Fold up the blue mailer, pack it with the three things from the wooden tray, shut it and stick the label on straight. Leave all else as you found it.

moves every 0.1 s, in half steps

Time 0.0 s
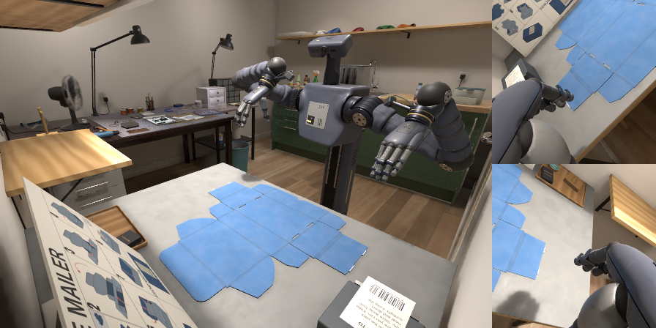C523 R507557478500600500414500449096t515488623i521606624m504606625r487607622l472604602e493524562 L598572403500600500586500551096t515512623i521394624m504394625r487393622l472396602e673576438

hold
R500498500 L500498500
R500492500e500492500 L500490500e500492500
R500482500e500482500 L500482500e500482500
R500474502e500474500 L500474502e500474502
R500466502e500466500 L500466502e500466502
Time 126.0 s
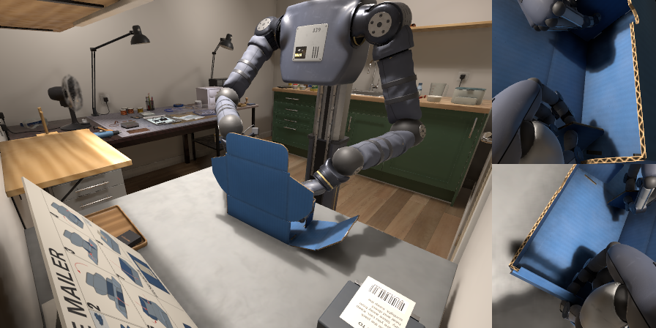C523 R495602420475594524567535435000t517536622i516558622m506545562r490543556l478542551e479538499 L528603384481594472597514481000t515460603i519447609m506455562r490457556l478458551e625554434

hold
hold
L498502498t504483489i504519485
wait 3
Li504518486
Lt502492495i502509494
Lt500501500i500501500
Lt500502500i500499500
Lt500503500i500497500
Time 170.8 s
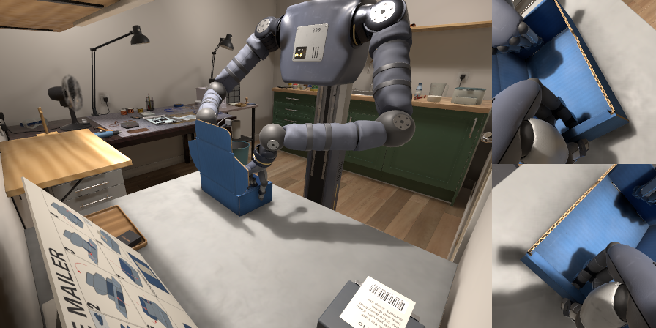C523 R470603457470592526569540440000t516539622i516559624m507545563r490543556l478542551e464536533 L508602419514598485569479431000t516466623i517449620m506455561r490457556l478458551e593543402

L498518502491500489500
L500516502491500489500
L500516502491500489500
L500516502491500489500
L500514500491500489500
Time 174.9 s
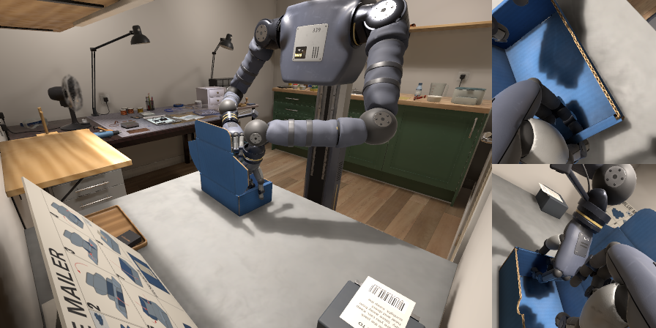C523 R492581446507593463517463409022t516522624i515573625m507544574r490540566l479539560e483542565 L508603419532592475563460433001t517467623i517447621m506455563r490457556l478458551e583542403

Rt539525494i502535496m498509531r499500516l500499506 Lt501469486i504521489
Rt550545478i505554485m496551551r496526548l496507529
Rt535559462i508553476m498596529r493577546l487541543
Rt501560456i509535477m500593496r493597514l479577521
Rt487539470i507516486m502553479r496571486l484570496
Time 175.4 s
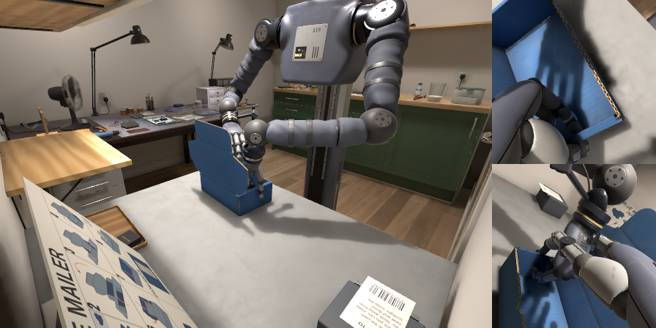C523 R492581446507593463517463409031t567595580i524639601m504641613r483625613l461598603e483542565 L508603419532592475563460433001t517467623i517448621m506455563r490457556l478458551e583542403

Rt489514490i503504497l495532489
Rt499497503i497489510m500499500r500508493l499509493
Rt497485511i491460526m499465517r501481512l501495504
Rt488473513i492430526m500415506r504434514l507465512
Rt475462506i495429513m502409470r507407482l516430494
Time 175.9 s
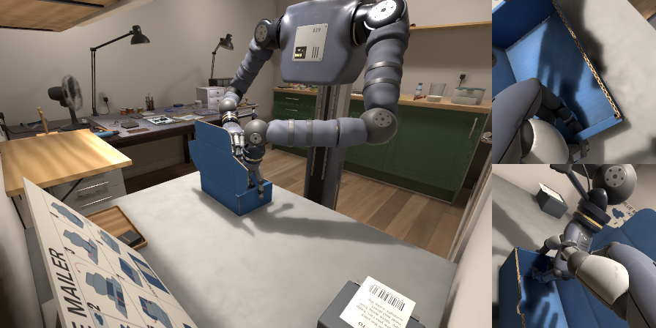C523 R492581446507593463517463409000t551581588i517587628m504581622r485590620l465591603e483542565 L508603419532592475563460433001t517467623i517448621m506455563r490457556l478458551e583542403

Rt469459495i499448500m502440454r506429449l516435465
Rt477470494l504464458
Rt489486496i501490498r501496478l505493474
Rt494495498i501495498r500500494l503500492
Ri500498499m501500495l502500497e492496499
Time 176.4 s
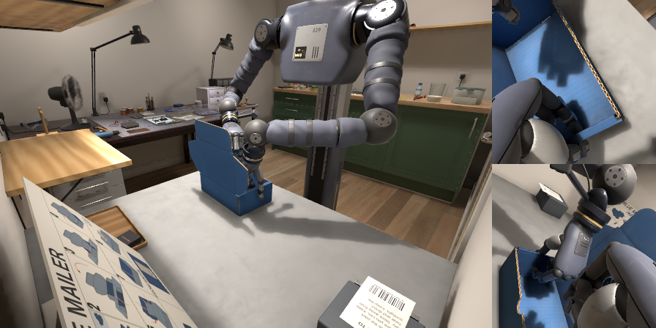C523 R492581447507593463517463409000t523546582i517548624m506544579r490540566l477539561e483542565 L508603419532592475563460433001t517467623i517448621m506455563r490457556l478458551e583542403

Rt497498498i500498500l501500499e468480497
R498500496e447464495
Ri500499500e441458492
Re445458490
Re451462489
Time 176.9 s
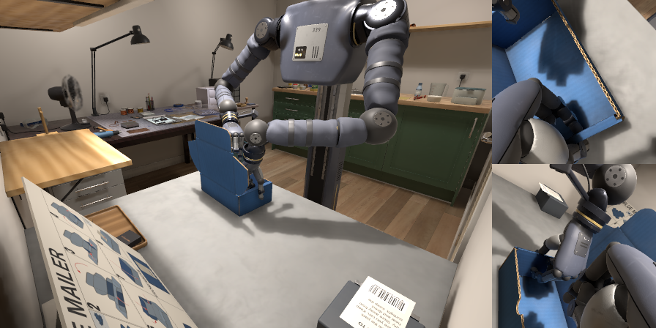C523 R492581446507593463517463409000t521544581i517548625m507544574r490540566l478539560e471534563 L508603419532592475563460433001t517467623i517447621m506455563r490457556l478458551e583542403

Re454464487 Lt501469487i504522488
Re458464486
Re464466486
Re468470485
R498502500e470470483
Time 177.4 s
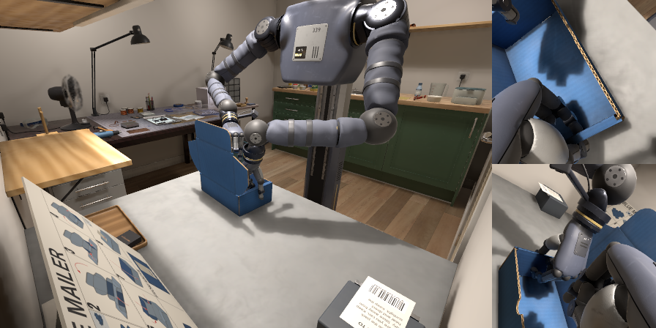C523 R492581446507593463517463409000t521544581i517548625m507544574r490540566l478539560e461525559 L508603419532592475563460433001t517467623i517448621m506455563r490457556l478458551e583542403

R511504491498506500500e495500488
R536510474492518501500e550562499
R555512464488530501500e599606504
R558512460488536501500e627612501
R556514458488536503500
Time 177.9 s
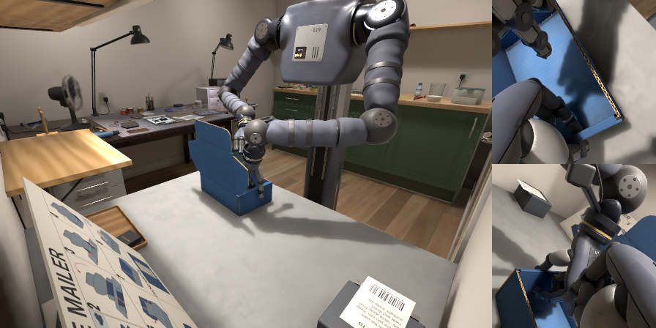C523 R504583438498589455498455411000t521544581i517548625m507544574r490540566l478539560e476540558 L508603419532592475563460433001t517467623i517447621m506455563r490457556l478458551e583542403

R556516458486536503500
R550516461488534503500
R541520466492532503500
R531524471496528500500
R523526473500526500500e598518472
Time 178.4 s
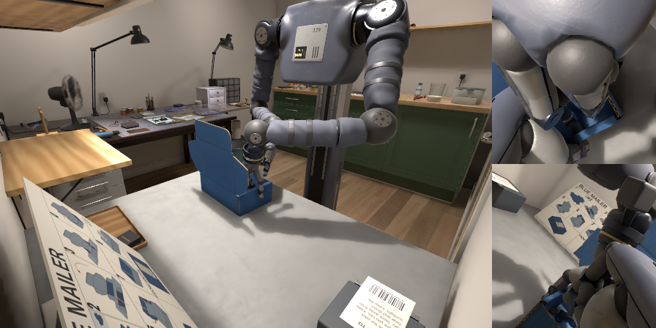C523 R515588429483586451474449418000t521544581i517548625m507544574r490540566l478539560e514557553 L508603419532592475563460433001t517467623i517447621m506455563r490457556l478458551e582542403

R514522480500520500500e562510473
R505512489
hold
hold
hold
hold
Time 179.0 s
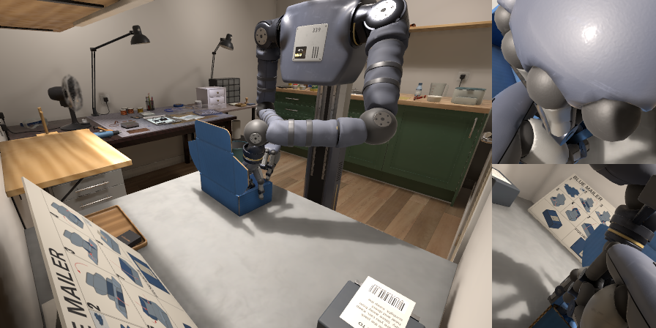C523 R516590427480586453469448420000t521544581i517548625m507544574r490540566l478539560e522558550 L508603419532592475563460433001t517467623i517447621m506455563r490457556l478458551e583542403

R498500500 Lt500470487i504522487
R498498500
hold
hold
hold
R498510498
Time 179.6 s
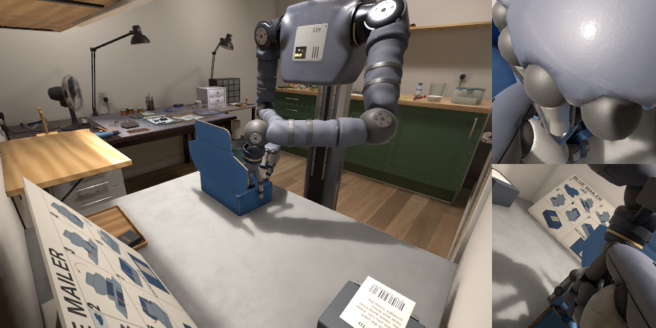C523 R516589428480586453469448420000t521544581i517548625m507544574r490540566l478539560e522558550 L508603419532592475563460433001t517467623i518447621m506455563r490457556l478458551e583542403

R498516498
R498516498
R498516498
R500518500502500502500
R498524500
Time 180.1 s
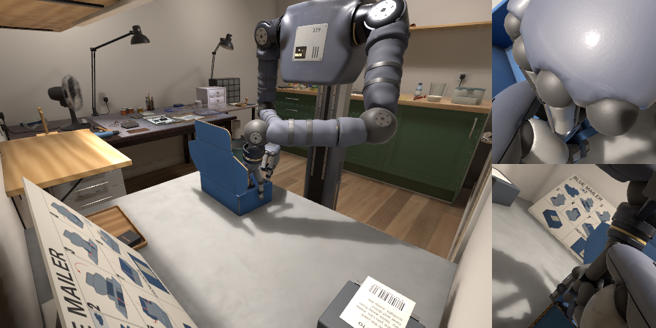C523 R516591428479585452469447421000t521544581i517549625m507544574r490540566l478539560e523558550 L508603419532592475563460434001t517467623i518447621m506455563r490457556l478458551e582542403

R498528498
R498532498504500498500
R498538498i500498499
R496540498
R496542496i501496499 Li504524486
